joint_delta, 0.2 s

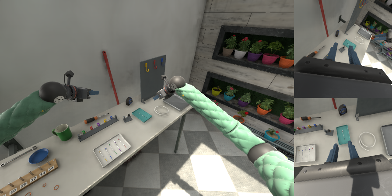R joints 51 30 -47 104 -124 73 5, 852 -28 258, 43 50 -75, 76 -65 0, 30. L joints 23 63 -16 132 -131 59 33, 715 332 374, 81 -32 -49, -33 -94 7, 34. Torso joints 762. Camera 151 8 739, 82 4 -57, 5 -100 0

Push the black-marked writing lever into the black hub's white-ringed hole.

R494471480449492467462500 L536449451489439578535500
